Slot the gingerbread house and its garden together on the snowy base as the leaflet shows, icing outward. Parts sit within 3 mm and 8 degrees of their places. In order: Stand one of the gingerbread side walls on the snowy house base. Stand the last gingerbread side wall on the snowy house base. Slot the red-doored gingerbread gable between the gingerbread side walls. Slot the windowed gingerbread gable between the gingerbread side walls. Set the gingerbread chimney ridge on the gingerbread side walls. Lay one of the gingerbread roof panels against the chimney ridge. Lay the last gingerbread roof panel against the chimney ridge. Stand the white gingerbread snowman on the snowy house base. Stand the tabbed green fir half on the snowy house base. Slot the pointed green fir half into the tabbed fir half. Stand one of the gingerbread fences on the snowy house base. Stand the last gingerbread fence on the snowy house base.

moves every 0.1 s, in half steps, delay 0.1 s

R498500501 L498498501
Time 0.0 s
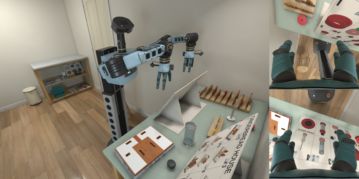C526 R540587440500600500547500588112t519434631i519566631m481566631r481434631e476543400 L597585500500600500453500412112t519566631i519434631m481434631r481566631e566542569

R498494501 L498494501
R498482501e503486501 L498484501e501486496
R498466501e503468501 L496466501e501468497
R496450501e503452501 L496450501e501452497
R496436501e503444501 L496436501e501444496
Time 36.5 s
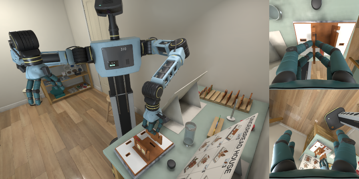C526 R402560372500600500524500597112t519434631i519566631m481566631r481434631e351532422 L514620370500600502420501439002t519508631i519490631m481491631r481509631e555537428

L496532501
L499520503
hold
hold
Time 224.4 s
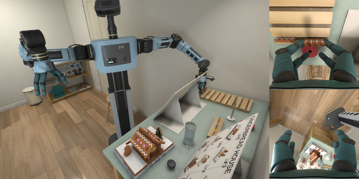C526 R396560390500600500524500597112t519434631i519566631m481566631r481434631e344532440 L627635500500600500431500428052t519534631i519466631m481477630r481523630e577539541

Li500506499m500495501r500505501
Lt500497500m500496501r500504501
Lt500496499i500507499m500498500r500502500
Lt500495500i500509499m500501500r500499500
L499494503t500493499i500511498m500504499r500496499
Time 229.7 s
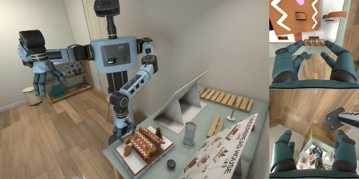C526 R395560390500600500524500597112t519434631i519566631m481566631r481434631e344532440 L478634378502600499421501439052t519534631i519466631m481473631r481527631e518556440

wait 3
Lm500499500
hold
L504498505
L506498504
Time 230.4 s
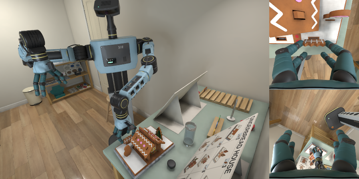C526 R395560390500600500524500597112t519434631i519566631m481566631r481434631e344532440 L478634378502600499421501439052t519534631i519466631m481472631r481527631e518556441

Lm500501500
Li500508499
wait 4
Li500507499m500499500
hold
Lr500501500
hold
L501498504501498502500
Li500508499m500501500r500499500
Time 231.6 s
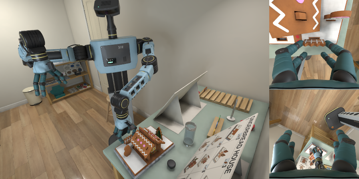C526 R395560390500600500524500597112t519434631i519566631m481566631r481434631e344532440 L479634378502600499421501439052t519534631i519466631m481472631r481528631e518556441

L501500504
L501502504t500495500m500502500r500498500
L501504504m500501500
L501506504
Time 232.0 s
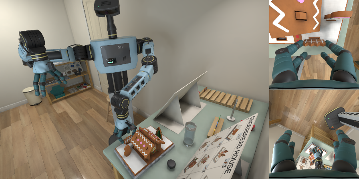C526 R395560390500600500524500597112t519434631i519566631m481566631r481434631e344532440 L479635378501600499422501438052t519534632i519466631m481473631r481527631e518557441

L501508504t500496499i500507499m500498500r500501500
Li500506499r500502500
L501504504t500497499i500505499m500497500r500503500
hold
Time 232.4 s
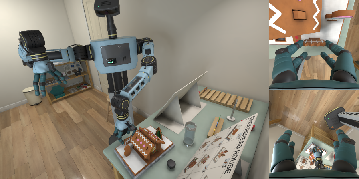C526 R395560390500600500524500597112t519434631i519566631m481566631r481434631e344532440 L479636378501600499422500438052t519534631i519466631m481472631r481527631e518557441

Lt500495500i500509499m500502500r500499500
Lt500492499i500512498m500506499r500494499
Lt500490499i500515498m500509498r500491498
Lt500492499i500513498m500506499r500494499
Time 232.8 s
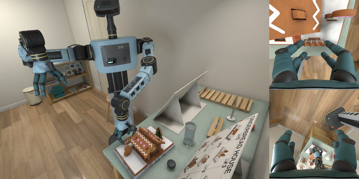C526 R395560390500600500524500597112t519434631i519566631m481566631r481434631e344532440 L479636378501600499422500438051t519534631i519466631m481474630r481526630e517557441

Lt500494499i500511499m500501500r500499500
Lt500495500i500509499m500496501r500504501
Lt500496500i500507499m500494501r500505501
Lt500497500r500505501
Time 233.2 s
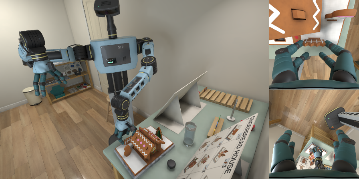C526 R395560390500600500524500597112t519434631i519566631m481566631r481434631e344532440 L479636378501600499422500438052t519534631i519466631m481476630r481523630e517557441

Li500506499m500496500r500504500
Li500505499m500497500r500504500
L501502504
L501506504m500500501r500499500
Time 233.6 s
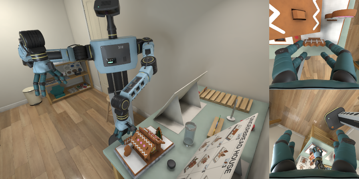C526 R395560390500600500524500597112t519434631i519566631m481566631r481434631e344532440 L479636378501600499422500438052t519534632i519466631m481472630r481528631e517557441

L502506506t500499500i500502500m500501500r500499500
L501504504t500501500i500499500m500500499
Lt500503500i500497500m500497500r500503500
Lt500505500i500495500m500495500r500505500
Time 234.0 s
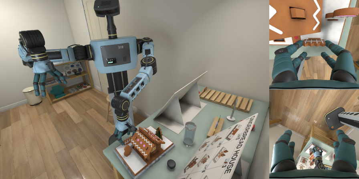C526 R395560390500600500524500597112t519434631i519566631m481566631r481434631e344532440 L479637379501600499422501438054t519535632i519465631m481472630r481528631e517558441

L501498504t500508500i500492500m500488501r500512500
Lt500505499i500496500r500511500
Lt500502499
L501496504
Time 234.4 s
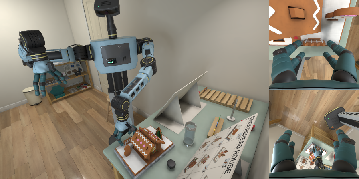C526 R395560390500600500524500597112t519434631i519566631m481566631r481434631e344532440 L479637379501600499422500438067t519542631i519459631m481462631r481538631e517558441

L501484504m500498500
L503466503
L511428502
L523390500500498500500
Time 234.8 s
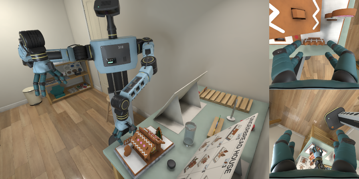C526 R395560390500600500524500597112t519434631i519566631m481566631r481434631e344532440 L479634379501600499422501438066t519541631i519459631m481459631r481540631e520555440

L556370497
L589370494
L621386489503500501500
L642406488503502501500
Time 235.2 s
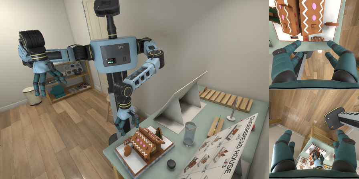C526 R395560390500600500524500597112t519434631i519566631m481566631r481434631e344532440 L488614377502600498422500437066t519541631i519459631m481459631r481541631e534544440

L655426489
L663440493503502501500
L669452497
L671462503
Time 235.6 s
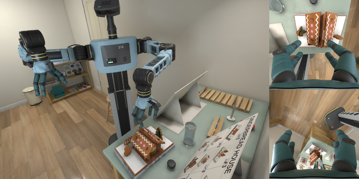C526 R396560390500600500524500597112t519434631i519566631m481566631r481434631e344532440 L514602375500600499421500438066t519541631i519459631m481459631r481541631e549539446

L672472513e570484541
Re503496497 L671482526e567486546
L667494547502496499500
L659504566
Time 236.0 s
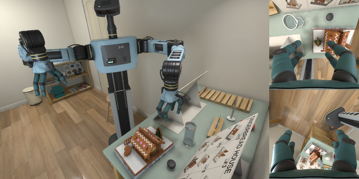C526 R396560390500600500524500597112t519434631i519566631m481566631r481434631e344531440 L542597378500600500421500438066t519541631i519459631m481459631r481541631e562537454

L648512588500494500500
L637518604500492500500
L628522616500492500500
L622522622503490501500
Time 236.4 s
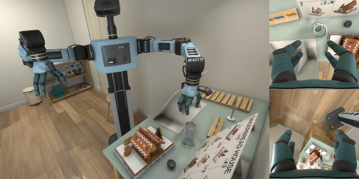C526 R396560390500600500524500597112t519434631i519566631m481566631r481434631e344531440 L567600392500600499424499435066t519541631i519459631m481459631r481541631e576538471

L622522622503490501500
L623518620503490501500
L628516616502490499500
L629510613502492499500
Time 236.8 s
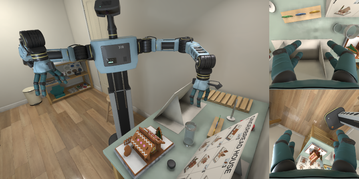C526 R396560390500600500524500597112t519434631i519566631m481566631r481434631e344531440 L588603412499600500427499431066t519541631i519459631m481459631r481541631e584539491

L631508613502492499500
L633506612502492499500
L631506613502492499500
L630506615501492497500
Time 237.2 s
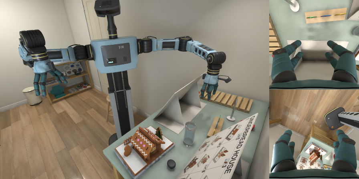C526 R396560390500600500524500597112t519434631i519566631m481566631r481434631e344531440 L610605431499600500431499428066t519541631i519459631m481459631r481541631e586540504

L625506619499494498500
L620508623499494498500
L614510629
L604512637501496497500
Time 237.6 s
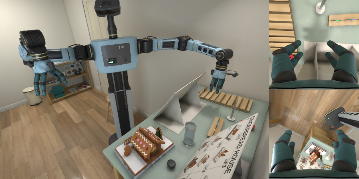C526 R396560390500600500524500597112t519434631i519566631m481566631r481434631e344531440 L631606451499600499434499425066t519541631i519459631m481459631r481541631e586540512

L586516646
L568520654
L544528660
Re501500496 L523534666502502499500e481498579
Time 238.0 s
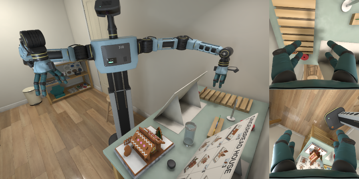C526 R396560390500600500524500597112t519434631i519566631m481566631r481434631e344531440 L646610475499600500434499424066t519541631i519459631m481459631r481541631e584539521

L503542663502504499500e475498585
L487550653500504500500e470498583
L475558634500504500500e469500573
L472562612500504500500
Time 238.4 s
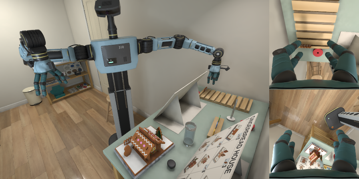C526 R396560390500600500524500597112t519434631i519566631m481566631r481434631e344532440 L646617502500600500433500426066t519541631i519459631m481459631r481541631e580539535

L473562580500504500500
L479556554500504500500
L487544530
L493528515
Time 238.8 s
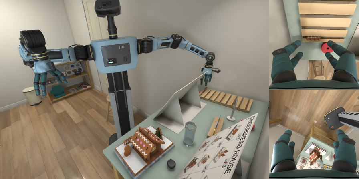C526 R396560390500600500524500597112t519434631i519566631m481566631r481434631e344532440 L642628515500600500431500427066t519541631i519459631m481459631r481541631e578540539

L498514505
hold
hold
hold
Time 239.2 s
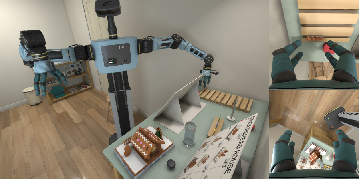C526 R396560390500600500524500597112t519434631i519566631m481566631r481434631e344532440 L642630516500600500431500428066t519541631i519459631m481459631r481541631e578540538

hold
hold
L496500501
L494500500
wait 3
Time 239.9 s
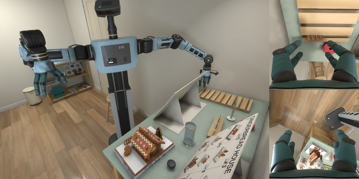C526 R396560390500600500524500597112t519434631i519566631m481566631r481434631e344532440 L642631516500600500431500428066t519541631i519459631m481459631r481541631e578540539

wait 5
L500514500
L500532500
L499544498
L498546501
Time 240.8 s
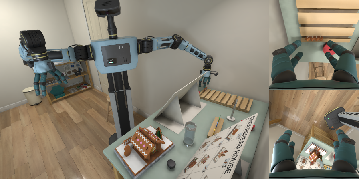C526 R396560390500600500524500597112t519434631i519566631m481566631r481434631e344532440 L642634516500600500431500427066t519541631i519459631m481459631r481541631e579541536

L499536503
L499524503
L499512503
hold
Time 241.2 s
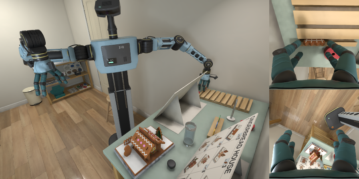C526 R396560390500600500524500597112t519434631i519566631m481566631r481434631e344532440 L642640515500600500431500427066t519541631i519459631m481459631r481541631e581542532

hold
Lt500494500i500505500m500505500r500495500
hold
Li500505500m500505500r500495500
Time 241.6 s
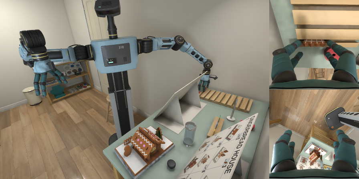C526 R396560390500600500524500597112t519434631i519566631m481566631r481434631e344532440 L642640515500600500431500427062t519539631i519461631m481461631r481539631e581542532

Lt500495500i500505500m500505500r500495500
Lt500496500i500505500m500505500r500495500
Lt500498500i500503500m500503500r500497500
Lt500496500i500508499m500507499r500493500
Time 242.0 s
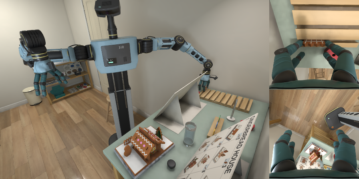C526 R396560390500600500524500597112t519434631i519566631m481566631r481434631e344532440 L642640515500600500431500428053t519534631i519465631m481466631r481533631e581542532

Lt500492499i500513498m500511498r500489498
L499496503t500491499i500514498m500511498r500489498
L498486501t500489498i500516497m500511498r500489498
L498474501t500490499i500515498m500505499r500495499
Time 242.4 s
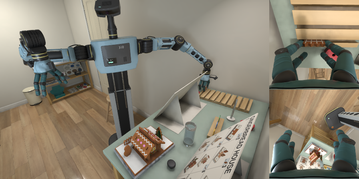C526 R396560390500600500524500597112t519434631i519566631m481566631r481434631e344532440 L642640515500600500431500428051t519533631i519466631m481476630r481523629e581542533

L497466503t500492499i500511498m500499500r500501500
L497464503t500494499i500509499m500495501r500505501
L499474503t500495500i500508500m500494502r500506502
L498484501t500496500i500507500m500494502r500506502
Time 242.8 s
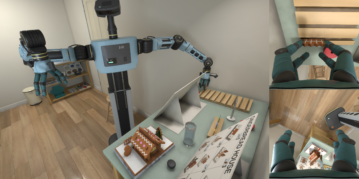C526 R396560390500600500524500597112t519434631i519566631m481566631r481434631e344532440 L642635516500600500431500428051t519533631i519465631m481477629r481523629e579540536

Lt500497500i500506500m500495501r500505501
Lm500496500
Li500505499r500503500
Li500506499
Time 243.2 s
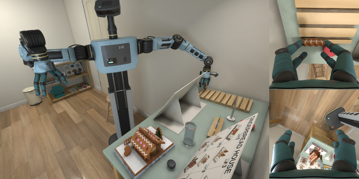C526 R396560390500600500524500597112t519434631i519566631m481566631r481434631e344532440 L642634515500600500431500427052t519533631i519465631m481471631r481529631e579540537

L498494501t500495500i500510499m500503500r500497500
L500482500t500493499i500513498m500506499r500494499
L505462483t500492499i500514498m500507499r500493499
L515434459i500511498m500504499r500496499
L523418422t500494499i500509499m500499500r500501500
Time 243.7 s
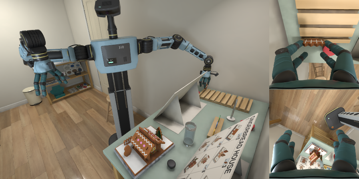C526 R396560390500600500524500597112t519434631i519566631m481566631r481434631e344532440 L642630514500600500431500428051t519533631i519466631m481476630r481524630e579539537

L530414387t500495499i500507499m500496500r500504500
L528422357t500496500m500495501r500505501
L518434341503502501500t500497500i500506500m500496501r500504501
L498444333i500505500m500497501r500503501
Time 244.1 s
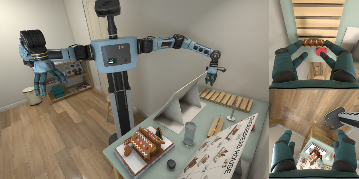C526 R396560390500600500524500597112t519434631i519566631m481566631r481434631e344532440 L647617495500600500431500428052t519533631i519465631m481473630r481527630e583539526

L474452331i500506499
L446460337t500495499i500507499m500501500r500499500
L422466347500502500500i500509499m500502500r500498500
L400472357t500494499m500503499r500497499
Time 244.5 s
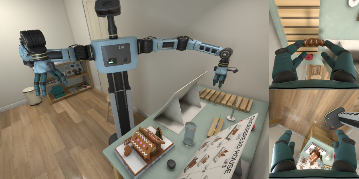C526 R396560390500600500524500597112t519434631i519566631m481566631r481434631e344532440 L643609467499600501430500428052t519533631i519465631m481472631r481528631e585540514

L387476366500504500500t500495499m500502499r500498499e503494461
L376480372500504500500i500507500m500499500r500501500e504494458
L370484379501506502500t500496499i500506499e500492453
L366486384501506502500t500497500m500497501r500503501
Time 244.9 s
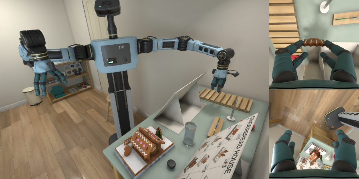C526 R396560390500600500524500597112t519434631i519566631m481566631r481434631e344531440 L625606444500600502429501430052t519533631i519465631m481473630r481526630e586539507

L362486388501508502500i500506499
L362488388498510501500i500507499m500499500r500501500
L364490387498514501500t500495499i500509499m500502499r500498499
L366490384498516501500t500494499i500510499m500504499r500497499
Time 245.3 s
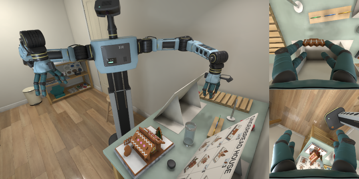C526 R396560390500600500524500597112t519434631i519566631m481566631r481434631e344531440 L603603424500600502426501433052t519533631i519465631m481471631r481528631e585539495

L369490381499520503500t500493499r500496499e469494388
L370490379498520501500t500494499r500498500
L370490379496522501500t500495499i500509499m500499500
L367490382496522499500t500496500i500507500r500502501
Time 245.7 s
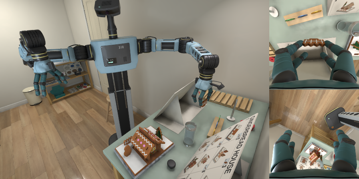C526 R396560390500600500524500597112t519434631i519566631m481566631r481434631e344532440 L581602403500600502419501442052t519533631i519465631m481475630r481525630e579538476

L362492388496522499500i500506500m500497501r500503501
L356494400496520499500t500497500m500497501
L347498416496516499500i500505499r500503500
L338504445m500498500
